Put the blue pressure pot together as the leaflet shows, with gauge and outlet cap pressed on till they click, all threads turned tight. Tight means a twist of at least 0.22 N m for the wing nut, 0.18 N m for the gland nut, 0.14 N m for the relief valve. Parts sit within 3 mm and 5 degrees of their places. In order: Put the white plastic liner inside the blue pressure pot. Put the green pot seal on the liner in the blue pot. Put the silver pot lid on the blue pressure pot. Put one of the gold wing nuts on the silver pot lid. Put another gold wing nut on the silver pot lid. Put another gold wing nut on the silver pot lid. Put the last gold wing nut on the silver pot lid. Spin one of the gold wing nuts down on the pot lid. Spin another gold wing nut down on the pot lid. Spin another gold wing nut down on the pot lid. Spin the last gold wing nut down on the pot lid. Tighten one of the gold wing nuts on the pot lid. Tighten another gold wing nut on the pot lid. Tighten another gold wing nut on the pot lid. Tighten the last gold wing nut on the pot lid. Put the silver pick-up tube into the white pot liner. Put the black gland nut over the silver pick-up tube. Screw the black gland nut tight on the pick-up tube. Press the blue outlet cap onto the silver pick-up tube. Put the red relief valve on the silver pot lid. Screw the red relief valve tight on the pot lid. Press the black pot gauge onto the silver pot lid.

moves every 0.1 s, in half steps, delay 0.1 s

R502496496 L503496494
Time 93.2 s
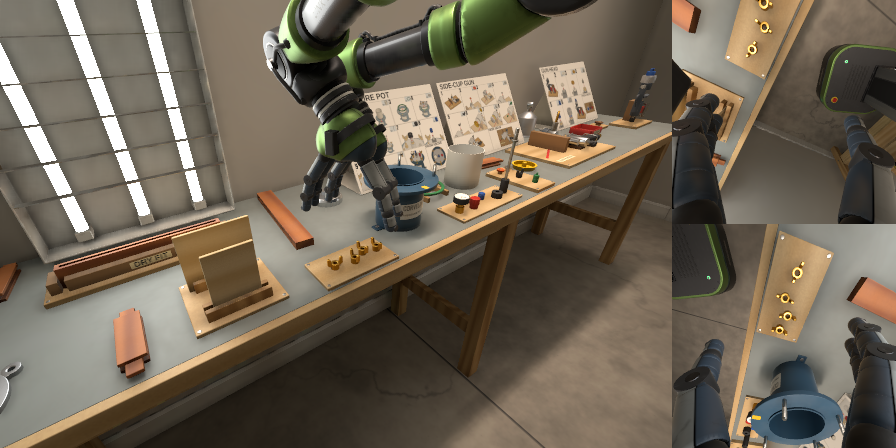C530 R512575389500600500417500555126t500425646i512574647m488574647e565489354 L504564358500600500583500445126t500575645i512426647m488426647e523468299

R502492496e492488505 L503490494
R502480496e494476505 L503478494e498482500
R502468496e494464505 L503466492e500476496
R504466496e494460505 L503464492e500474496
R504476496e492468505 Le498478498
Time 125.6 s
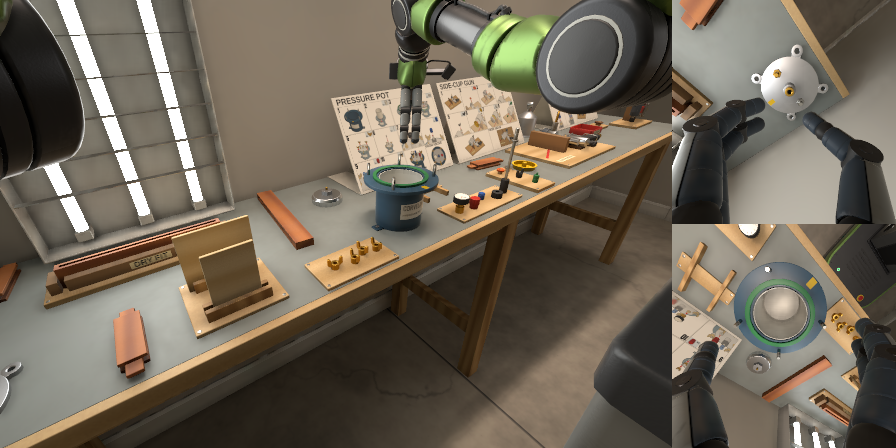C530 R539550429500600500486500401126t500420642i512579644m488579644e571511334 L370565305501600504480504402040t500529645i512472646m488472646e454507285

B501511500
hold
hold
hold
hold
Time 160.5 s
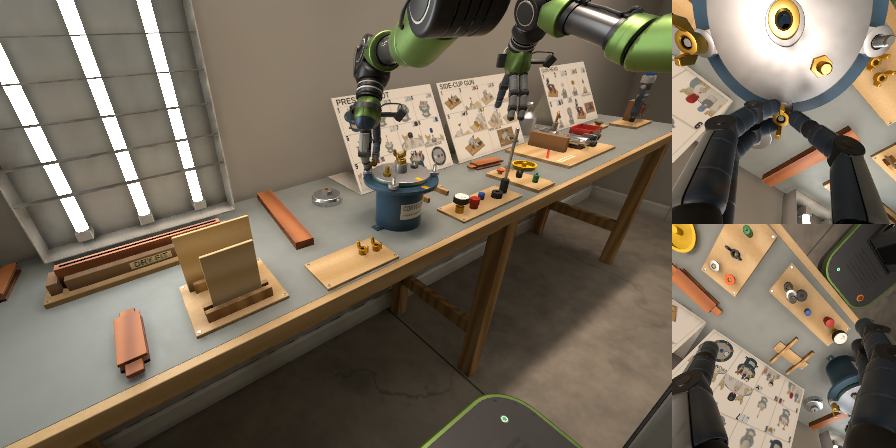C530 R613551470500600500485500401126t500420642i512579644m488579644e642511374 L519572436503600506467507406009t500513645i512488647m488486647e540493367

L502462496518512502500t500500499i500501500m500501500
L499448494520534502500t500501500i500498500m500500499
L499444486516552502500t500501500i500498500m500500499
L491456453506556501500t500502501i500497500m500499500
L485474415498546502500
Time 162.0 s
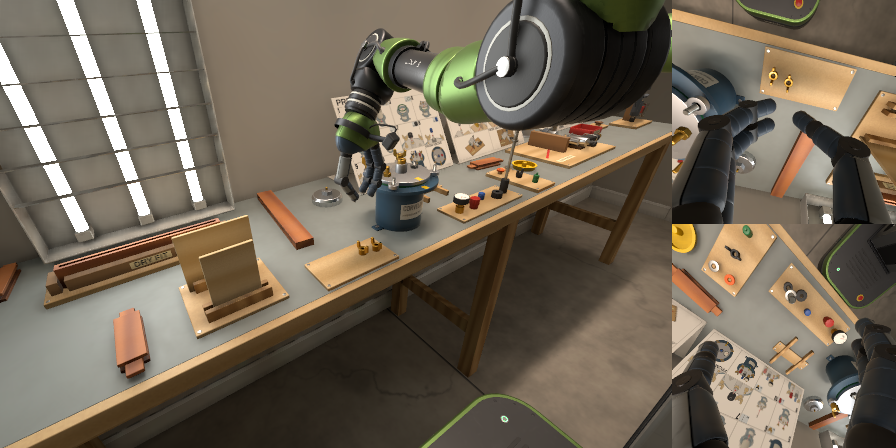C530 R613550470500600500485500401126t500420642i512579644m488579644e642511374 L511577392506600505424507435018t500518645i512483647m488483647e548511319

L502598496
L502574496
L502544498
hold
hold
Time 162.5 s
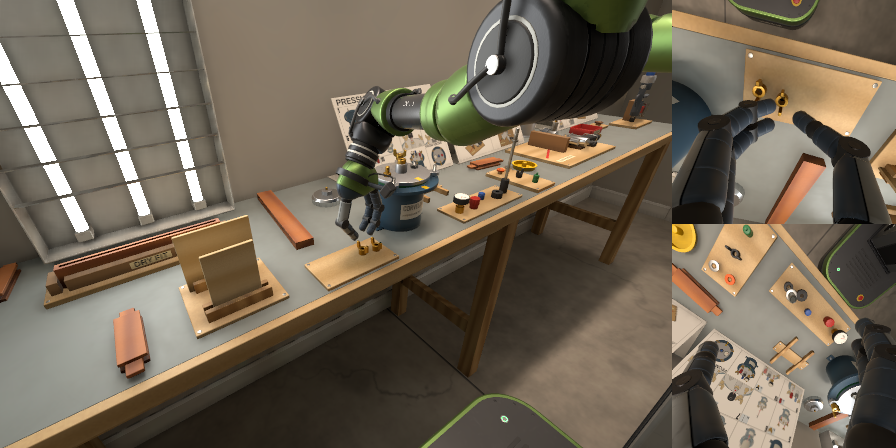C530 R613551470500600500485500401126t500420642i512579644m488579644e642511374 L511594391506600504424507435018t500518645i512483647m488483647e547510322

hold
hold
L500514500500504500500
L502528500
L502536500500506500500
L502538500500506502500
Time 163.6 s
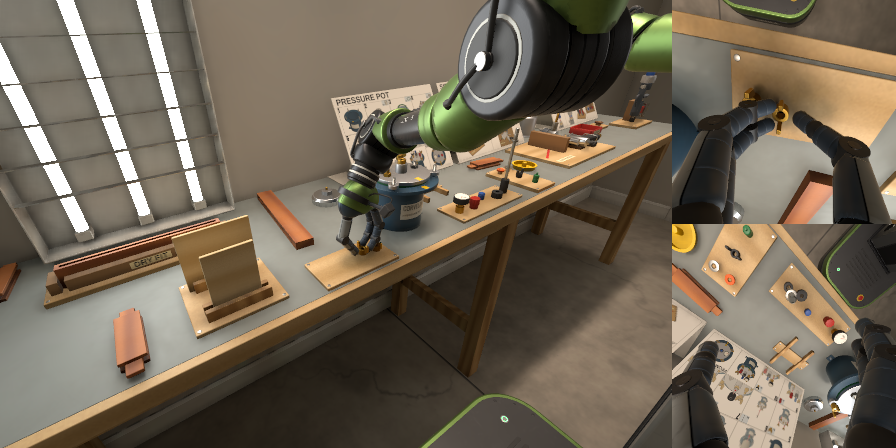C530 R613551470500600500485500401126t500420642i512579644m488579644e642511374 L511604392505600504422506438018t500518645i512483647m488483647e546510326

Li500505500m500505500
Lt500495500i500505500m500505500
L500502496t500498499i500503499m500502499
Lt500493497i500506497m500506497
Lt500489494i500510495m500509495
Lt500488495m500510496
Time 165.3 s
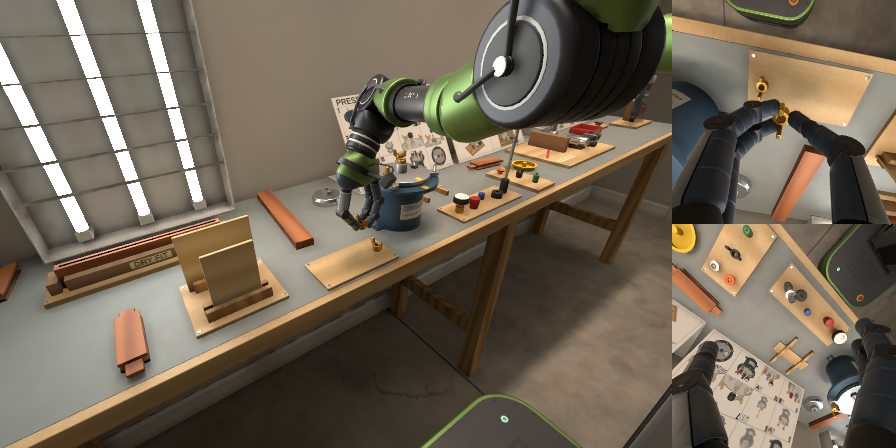C530 R613551470500600500485500401126t500420642i512579644m488579644e642511374 L511585392505600505422506438007t500512645i512488646m488488646e548511319

L535378526502508498500
L559400548502514500500
L584436567502520500500
L599466582502524500500
L606488587502526498500
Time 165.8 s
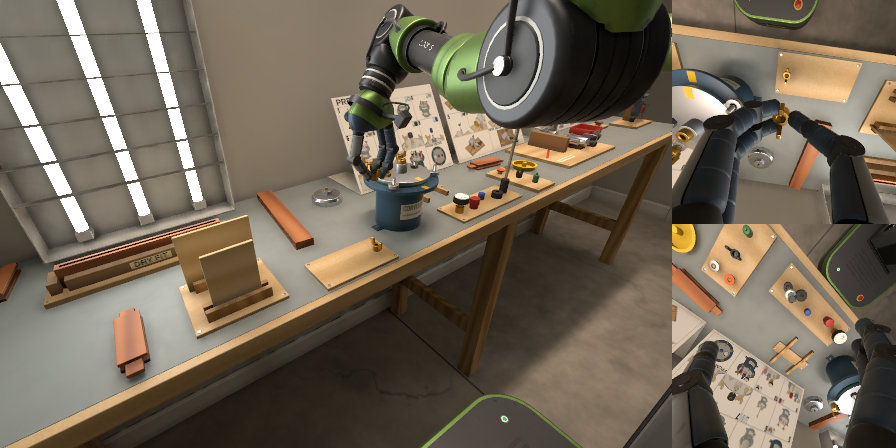C530 R613551470500600500485500401126t500420642i512579644m488579644e642511374 L522561400505600505417507445007t500512645i512488646m488488646e549510323

L608496591504526498500
L610498591504526498500
L610498591504526498500
L610498589504526498500
L606502585504520498500
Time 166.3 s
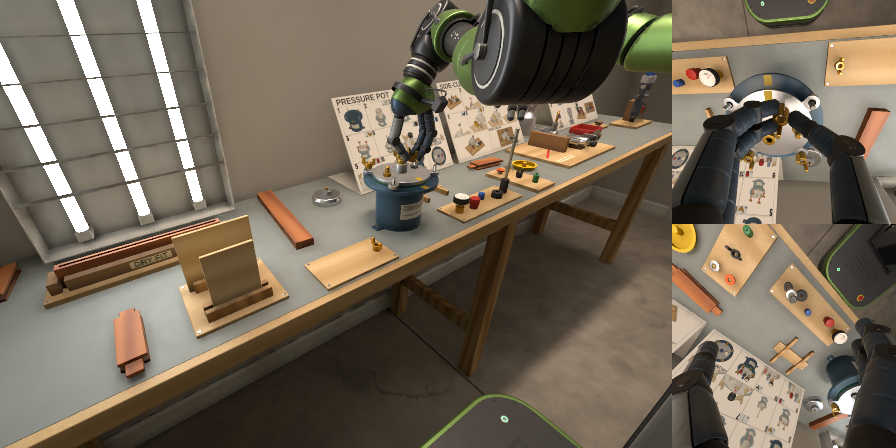C530 R613551470500600500485500401126t500420642i512579644m488579644e642511374 L542561418507600506409508460007t500512645i512488646m488488646e551508335

L581516566504492498500
L553530541504462498500
L524534518502448498500
L508528503500452500500
L500516496500468500500
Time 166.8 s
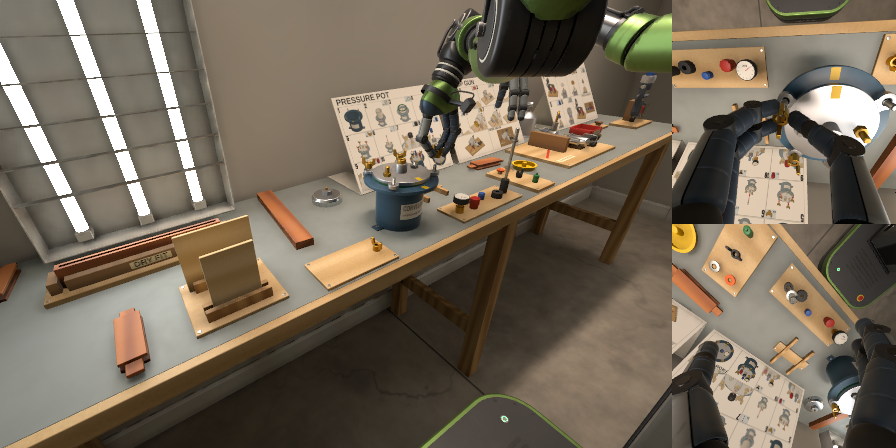C530 R613551470500600500485500401126t500420642i512579644m488579644e642511374 L558565431507599508413510452007t500512645i512488646m488488646e556504349

hold
hold
hold
hold
L498502496500498500500
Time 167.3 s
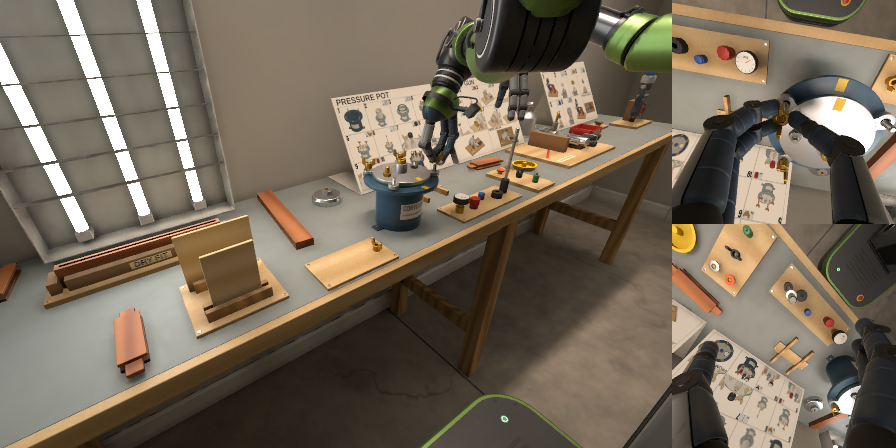C530 R613551470500600500485500401126t500420642i512579644m488579644e642511374 L558567431505599509420510440007t500512645i512488646m488488646e556503351

L498504496
hold
L500504496498498500500
L500508496
L500516498498498500500
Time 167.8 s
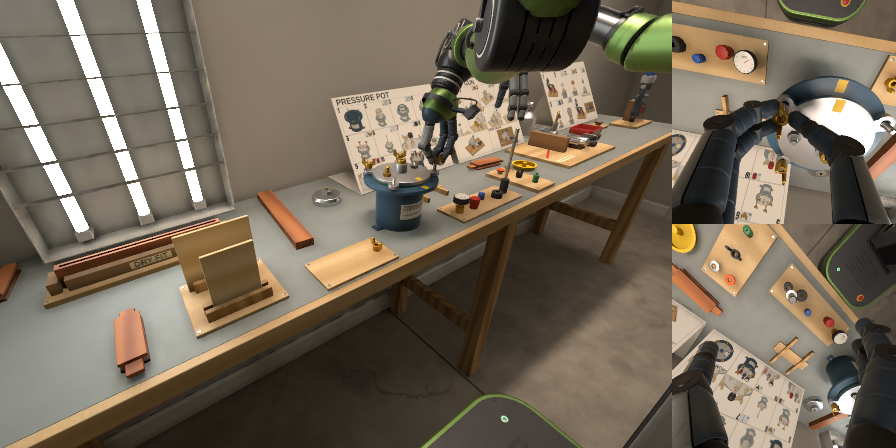C530 R613551470500600500485500401126t500420642i512579644m488579644e642511374 L558568430505600508421509439007t500512645i512488646m488488646e556503351

L500522498498498500500
L500522498498498500500
L500516496
L500508496
hold
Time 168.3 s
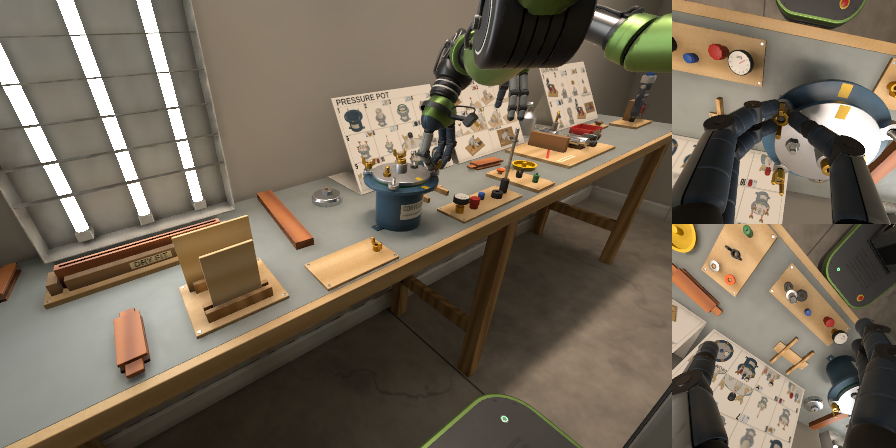C530 R613551470500600500485500401126t500420642i512579644m488579644e642511374 L558572430505600507422508438007t500512645i512489646m488488646e556502353

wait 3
Lt500495498i500504499m500505498
L502500496t500499500i500501500m500501500
L502498496t500502500i500498500m500498500
L502494496t500503500i500497500m500497500
L500476496504504500500t500503500i500497500m500497500
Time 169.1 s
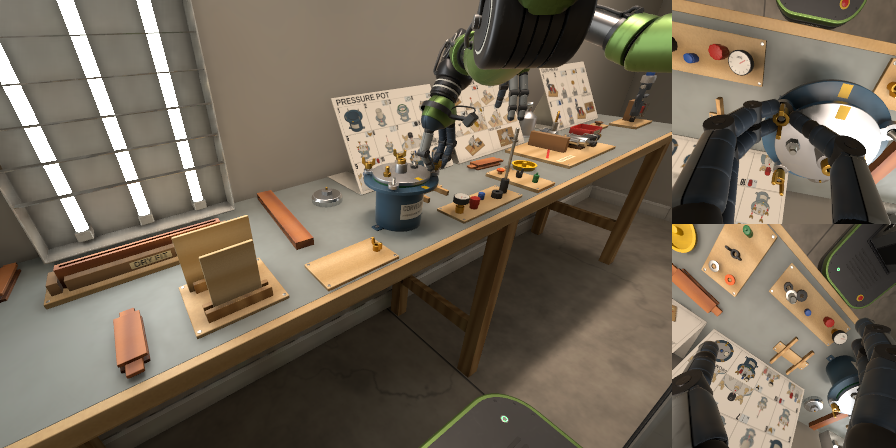C530 R613551470500600500485500401126t500420642i512579644m488579644e642511374 L558572430505600507422508438011t500515645i512487646m488485647e556502353

L497456494508510499500t500499500i500499500m500501500
L486442485508526499500t500501500i500499500m500500499
L473444471506536499500t500501500i500499500m500499500
L444458446500528500500t500502500i500498500
L419478424498512500500t500502500
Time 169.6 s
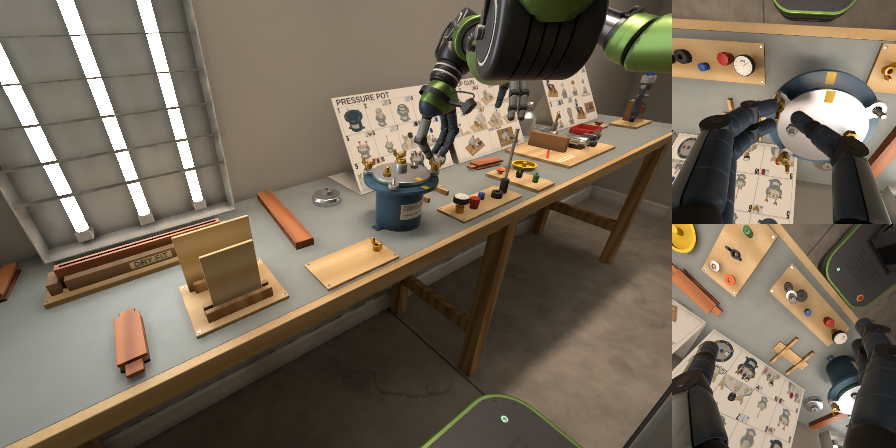C530 R613551470500600500485500401126t500420642i512579644m488579644e642511374 L555563428507599510414511451014t500516645i512485646m488484646e555505347

L402492408496500500500
L397498402494494501500m500499500
L395500401494492501500
L397504400494490503500
L403526406494490503500
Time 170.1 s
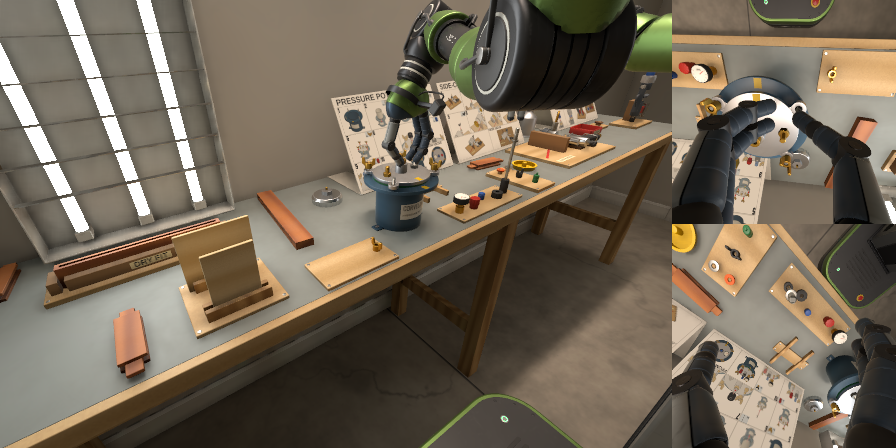C530 R613551470500600500485500401126t500420642i512579644m488579644e642511374 L535561409507599507414510450017t500518645i512484646m488483646e550509330

L415552417494492503500
L439586440496494502500
L464612464
L484624482
L495620492
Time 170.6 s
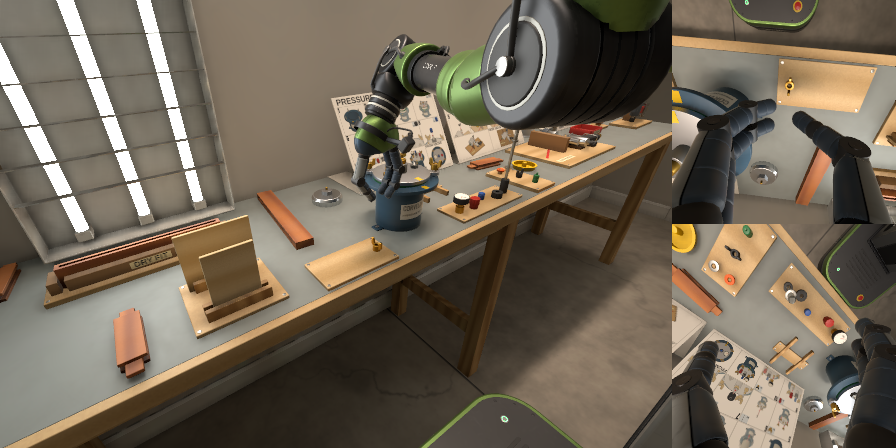C530 R613551470500600500485500401126t500420642i512579644m488579644e642511374 L520579396506600504416507446017t500518645i512484646m488483646e549511319

L500600496
L502576496
L502546496
hold
L500506498500500500500
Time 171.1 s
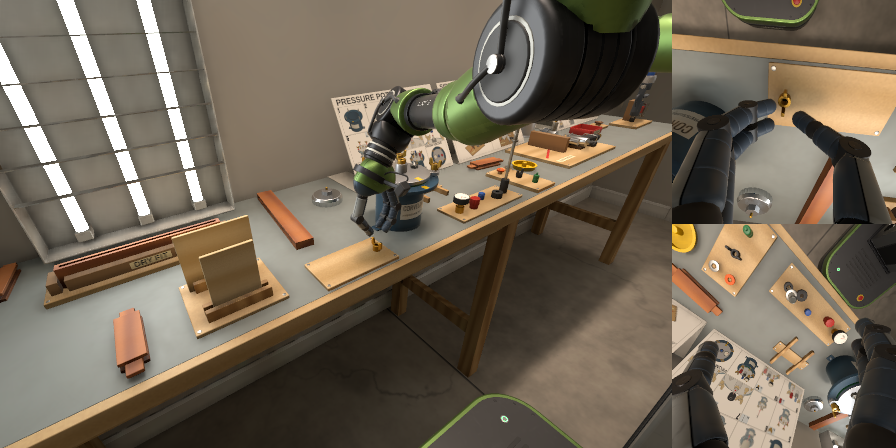C530 R613551470500600500485500401126t500420642i512579644m488579644e642511374 L520594395506600504416507446017t500518645i512484646m488483646e548510322

hold
hold
hold
L500518498
L502538498500502500500
L502550498500504500500
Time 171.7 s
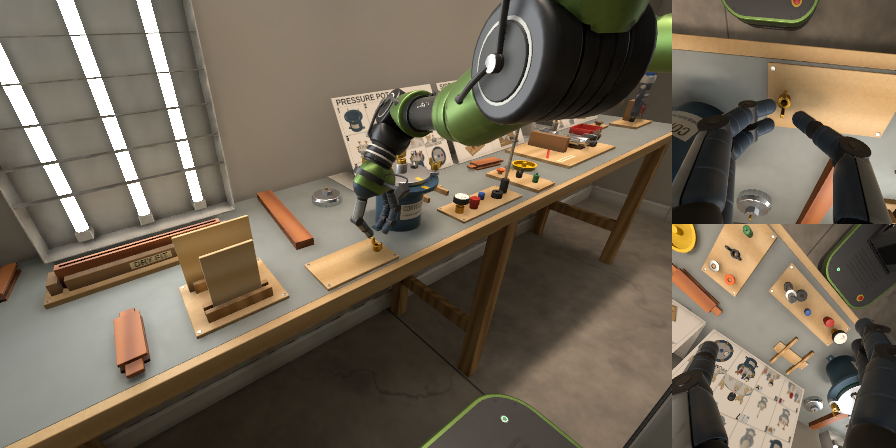C530 R613551470500600500485500401126t500420642i512579644m488579644e642511374 L520596395506600504416507446017t500518645i512484646m488483646e548510324

L502550498500504500500
L502534500500504500500
L502520498t500497500i500503500m500504500
Li500504500m500505500
L500504498t500497500
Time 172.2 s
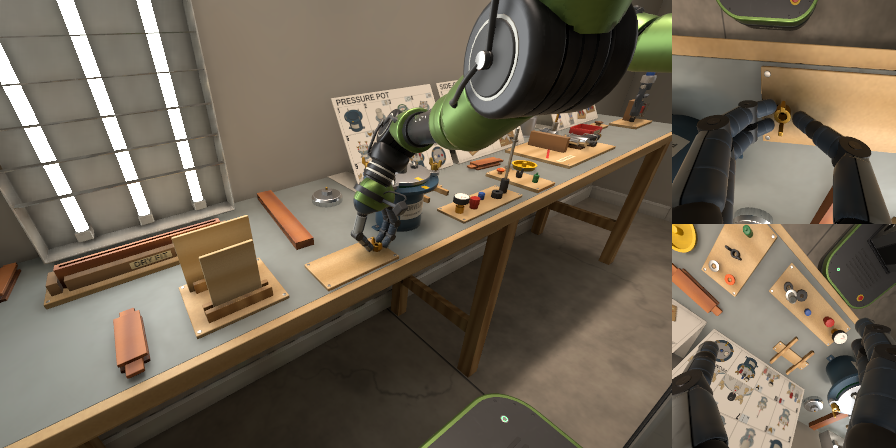C530 R613551470500600500485500401126t500420642i512579644m488579644e642511374 L520604396506600503415507448017t500517645i512484646m488483646e547510326

Lt500496500i500504500m500505500
L500500498t500501500i500499500m500502500
Lt500497499i500503499m500503499
Lt500492497i500506498m500506497
Lt500490496i500508497m500507497
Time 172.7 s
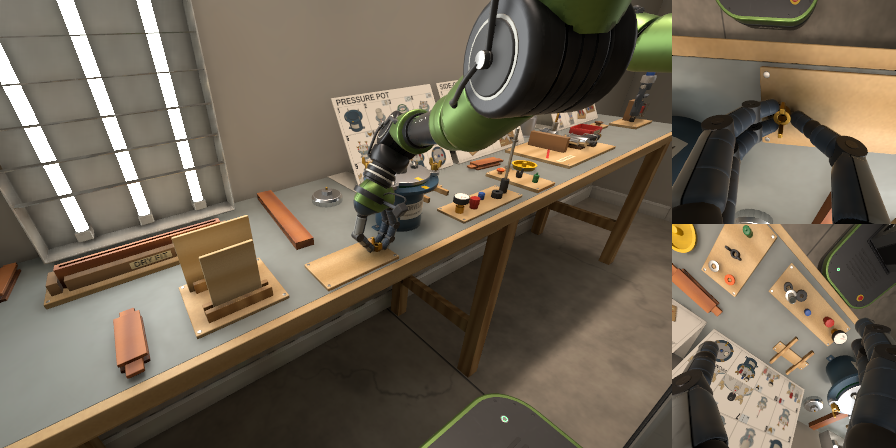C530 R613551470500600500485500401126t500420642i512579644m488579644e642511374 L520605395506600503415507448011t500515645i512486646m488488647e547510327

Lt500493497i500506498m500505498
L500488498t500493497i500507498m500506498
L502466498
L502440498
L502418498
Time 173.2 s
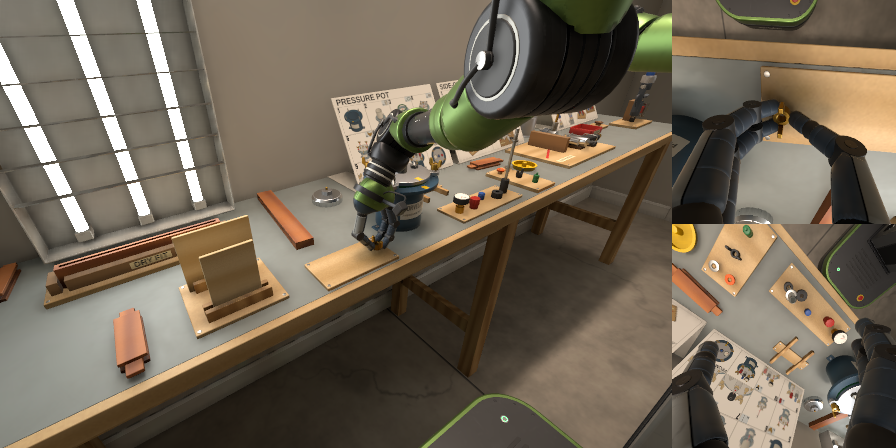C530 R613551470500600500485500401126t500420642i512579644m488579644e642511374 L520602395506600503415507448008t500513644i512487646m488489646e548510324

L500394498t500492497i500507497
L500374498t500491497i500508497m500508497
L500360500t500490496i500509496
L504354504500500500500m500509497
L517368524502500500500i500510496
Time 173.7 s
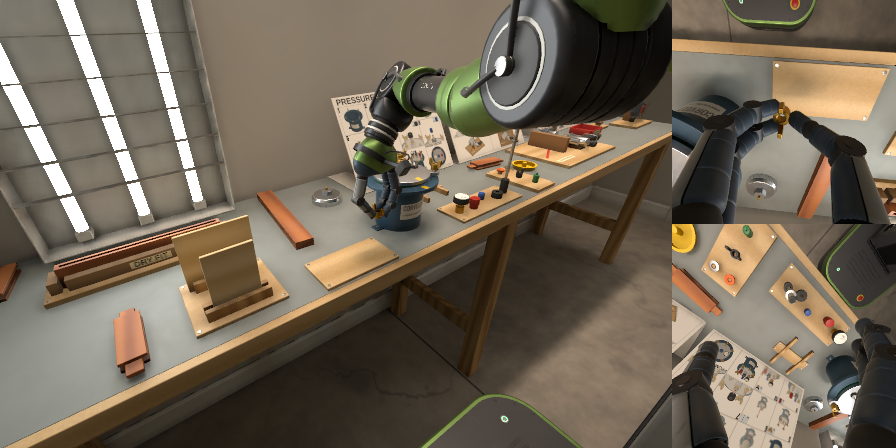C530 R613551470500600500485500401126t500420642i512579644m488579644e642511374 L520581395506600504415507448008t500513644i512488646m488489646e549511319

L536396558504500500500
L551438583506496499500
L556482591506486499500
L546514572504476500500
L527530541504468500500
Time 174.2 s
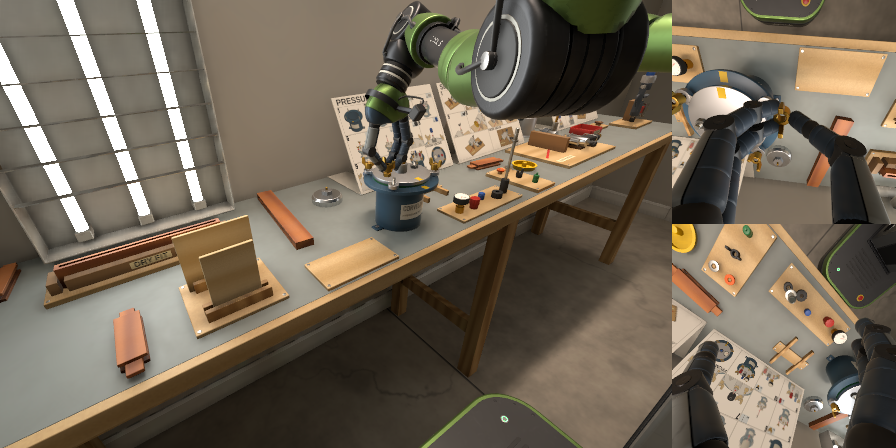C530 R613551470500600500485500401126t500420642i512579644m488579644e642511374 L527562407505600507416508446007t500513644i512488646m488490646e548510327

L512530515502470500500
hold
hold
hold
hold
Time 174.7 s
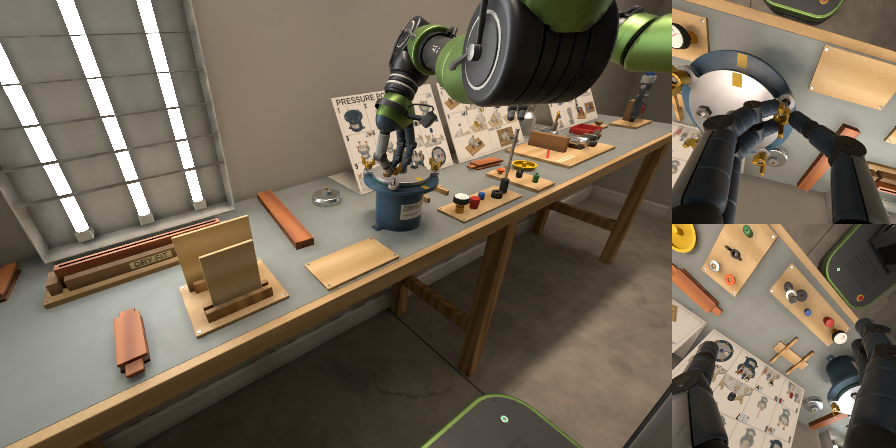C530 R613551470500600500485500401126t500420642i512579644m488579644e642511374 L530567413504600509427509433007t500513644i512488646m488490646e548509333

hold
hold
L500502498
L500504498498498500500
hold
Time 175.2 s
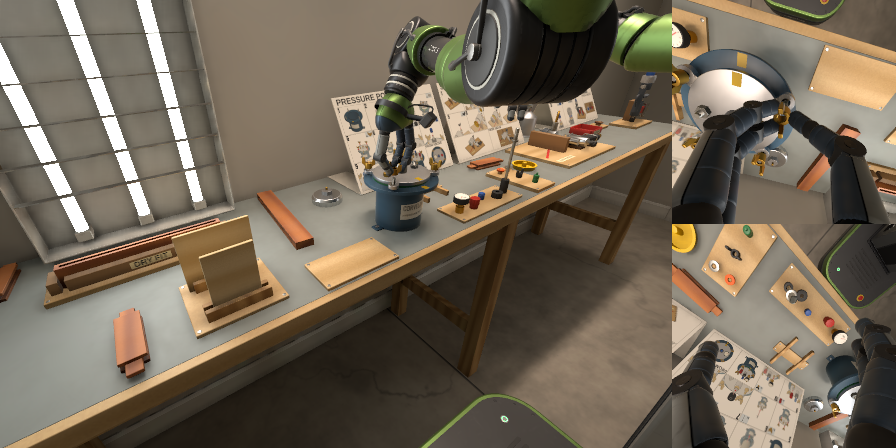C530 R613551470500600500485500401126t500420642i512579644m488579644e642511374 L530567413504600509427509433007t500513644i512488646m488490646e548509333

L502504498
L502508498498498498500
L502516498496498498500
L500522498494496499500
L500524496
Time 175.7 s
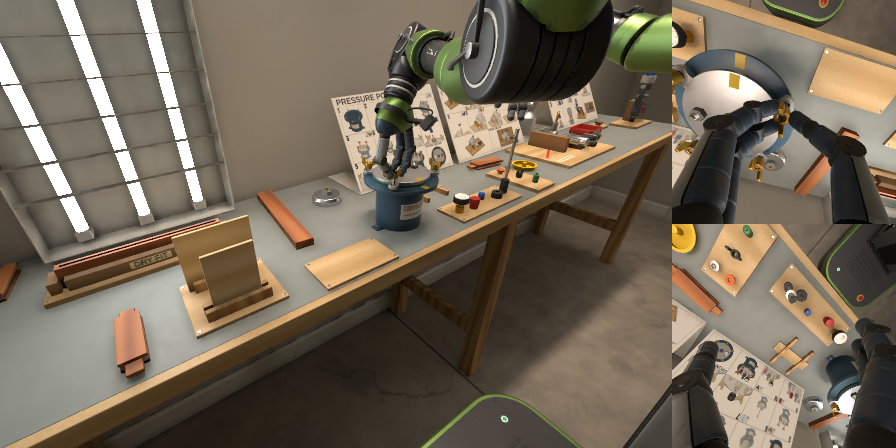C530 R613551470500600500485500401126t500420642i512579644m488579644e642511374 L531570413504600506428507431007t500513644i512488646m488490646e548508335

hold
L500508498
hold
Lt500491497i500508497m500507497
Lt500490496i500509496m500508496
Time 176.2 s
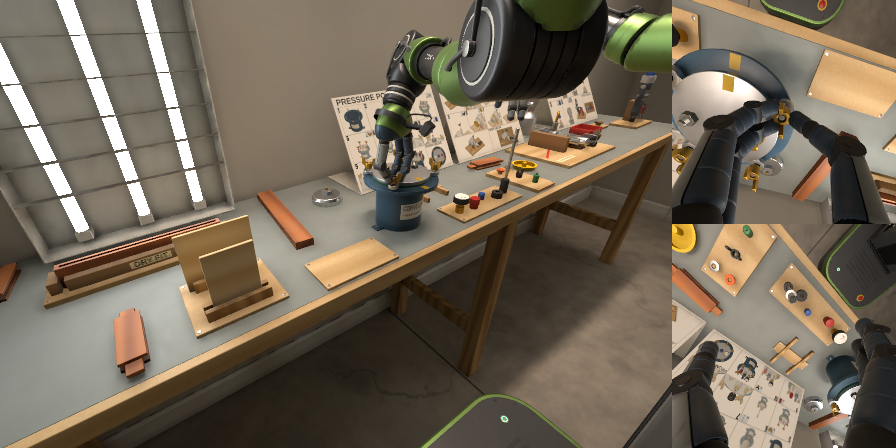C530 R613551470500600500485500401126t500420642i512579644m488579644e642511374 L530572413505600505429507430007t500513644i512488646m488490646e548508336

hold
Lt500495498i500505498m500504498
Lt500499500i500500501m500500501
L500498498t500501500i500498500m500498500
Lt500503500i500497500m500497500
L502486498502502500500i500497500m500497500
L502466496508506501500t500502500
L503446494514514502500
L509434491516526500500i500499500m500497500
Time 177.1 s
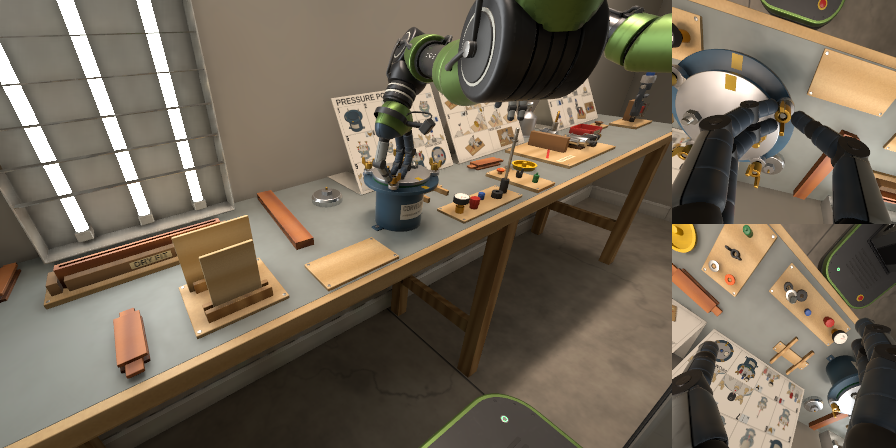C530 R613551470500600500485500401126t500420642i512579644m488579644e642511374 L530570413505600506428508431014t500516645i512485646m488486646e548508335

L517442486514544497500t500508500i500491500m500489500
L528462481507564493500t500517500i500483500m500481500
L536482478501580492500t500525500i500475500m500475500
L542494477497588490500t500528500i500472500m500473500
L542498477495590490500t500528500i500471500m500472500
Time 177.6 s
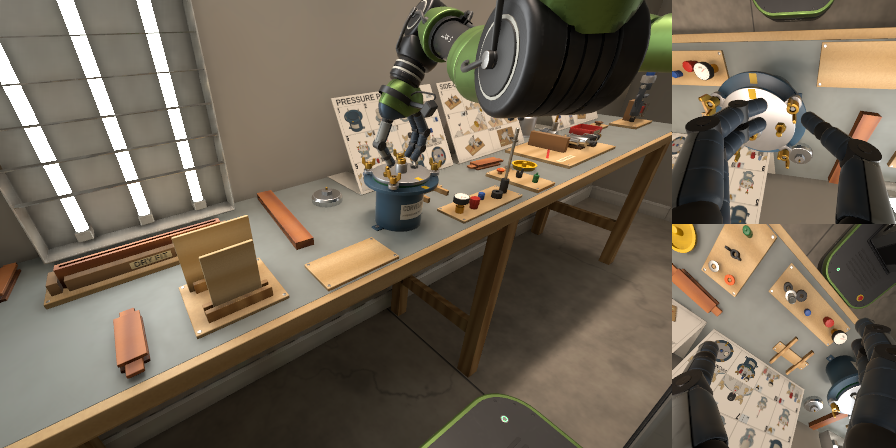C530 R613551470500600500485500401126t500420642i512579644m488579644e642511374 L536560410512599510407515466052t500535645i512466647m488466647e550510323

L542498477493588491500t500525501i500474500m500474500
L538496480493578493500t500524501i500474500m500473500
L532498482495564494500t500515501i500482500
L521498488498546496500t500511499i500489499m500489499
L511498493
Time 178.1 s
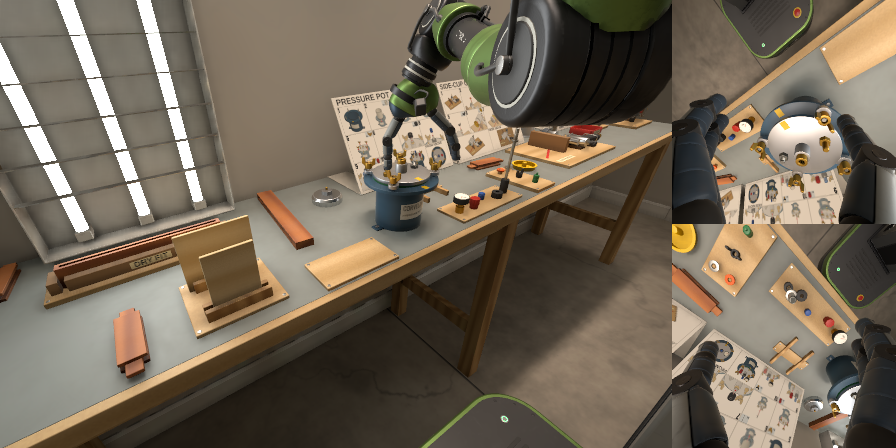C530 R613551470500600500485500401126t500420642i512579644m488579644e642511374 L543560406520598497404520517123t500570646i512430647m488429647e550511319

Li500499500
L502500496500502500500
Lt500501500
hold
L502500498
L502510498
L502522498
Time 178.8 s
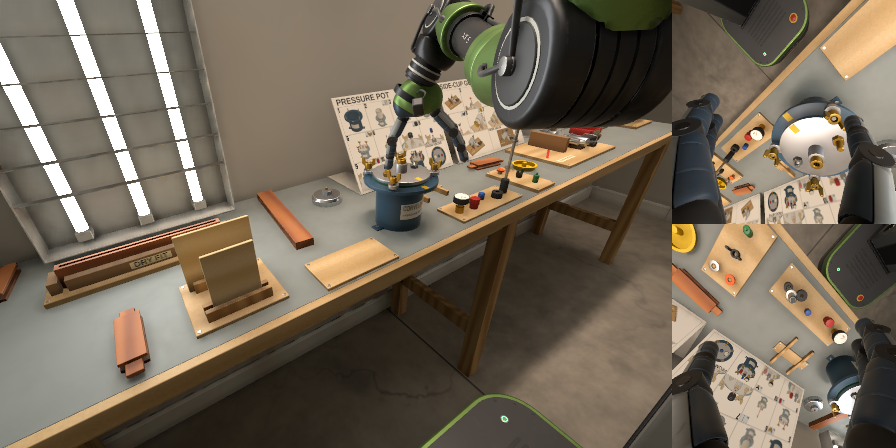C530 R613551470500600500485500401126t500420642i512579644m488579644e642511374 L545560405520598494406521528126t500575645i512426647m488426647e550511318

L500530498
L500532498
L494522505
L491512513
L495502525
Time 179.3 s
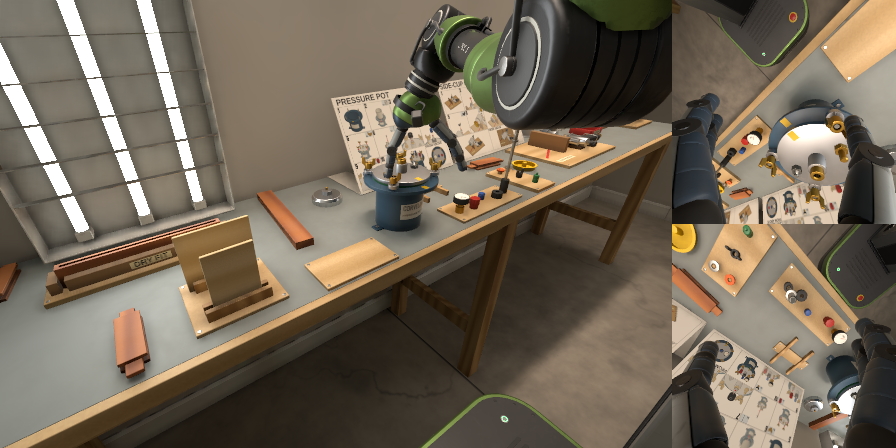C530 R613551470500600500485500401126t500420642i512579644m488579644e642511374 L544565406520598494406521528126t500575645i512426647m488426647e550511318

L502500534
L516498537
L529498531
L540498520
L545500503
